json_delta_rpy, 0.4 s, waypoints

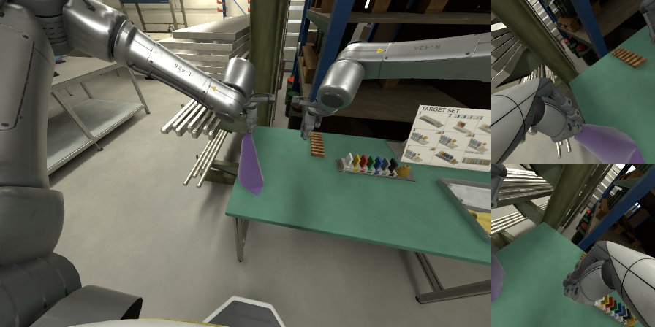R 664 -112 300, 1 0 -100, 100 -2 1, 0, tips 17 41 134, 25 51 135, 6 52 135, -11 45 65. L 669 88 300, 0 0 -100, -100 2 0, 0, tips 17 -40 134, 24 -49 134, 8 -51 135, -11 -47 60. Base. Head 10 44. Camera 137 14 638, 70 13 -70, 18 -98 0

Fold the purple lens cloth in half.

{"right": {"position": {"x": 0.5, "y": 0.0, "z": 3.0}, "rotation": {"roll": -0.1, "pitch": 0.2, "yaw": 0.0}, "thumb": {"thumb_x": 0.4, "thumb_y": 2.3, "thumb_z": -1.1}, "index": {"index_x": 0.6, "index_y": 2.4, "index_z": 0.7}, "middle": {"middle_x": 0.0, "middle_y": -0.1, "middle_z": 0.0}, "ring": {"ring_x": 0.0, "ring_y": -0.2, "ring_z": -0.7}}, "left": {"position": {"x": 0.8, "y": 0.0, "z": 3.0}, "rotation": {"roll": 0.2, "pitch": -0.2, "yaw": 0.1}, "thumb": {"thumb_x": 1.9, "thumb_y": -20.3, "thumb_z": -7.8}, "index": {"index_x": -1.8, "index_y": 6.3, "index_z": -2.5}, "middle": {"middle_x": -2.4, "middle_y": 8.7, "middle_z": -4.8}, "ring": {"ring_x": 0.0, "ring_y": 0.6, "ring_z": 0.1}}, "head": {"pan": 0.0, "tilt": 0.2}}
